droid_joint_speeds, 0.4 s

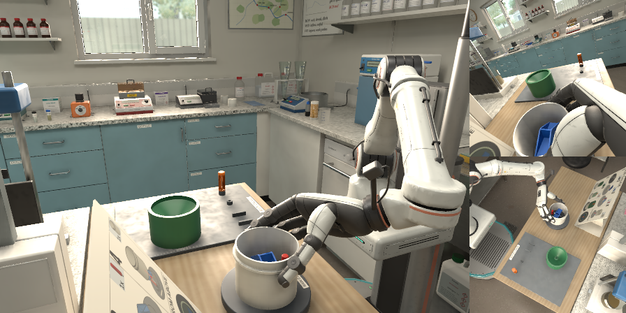R joints -54 29 89 -93 100 154, 622 340 100, 81 -1 -59, -2 -100 0, 123, tips 22 -7 177, 30 141 179, 6 135 178, -17 133 173, -40 146 146. Torso joints 419. Camera 866 819 469, -33 -89 -32, -94 35 -1

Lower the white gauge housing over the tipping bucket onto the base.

[0.00, 0.00, 0.00, 0.00, 0.00, 0.00, 0.05, 0.000, -0.020, -0.004, 0.001, 0.012, -0.002, 0.000, 0.017, 0.000, 0.000, 0.015, 0.000, 0.000, 0.000, 0.000, 0.000]
